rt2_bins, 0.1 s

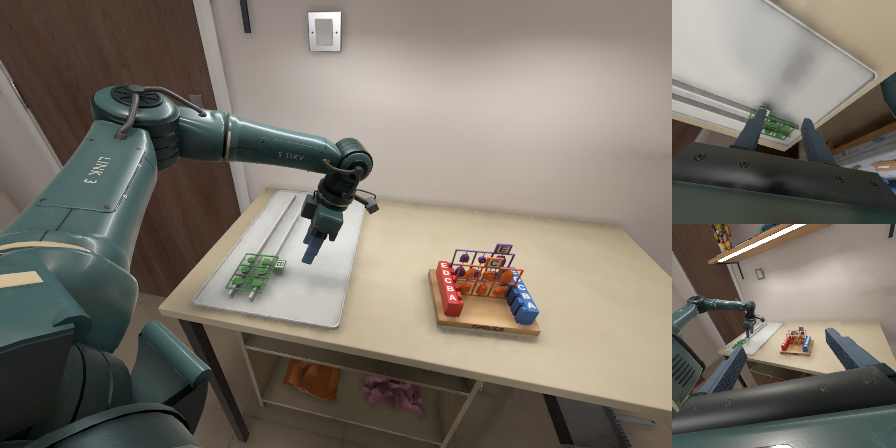R 282 -301 342, 64 76 -7, 77 -64 1, 110. L 446 362 98, -25 31 -92, -79 -61 0, 50. Base. Head 35 35. Camera 101 51 481, 67 47 -57, 58 -82 0

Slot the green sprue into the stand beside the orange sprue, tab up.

0 128 128 128 128 128 128 0 128 139 123 136 133 117 138 128 128 128 128 128
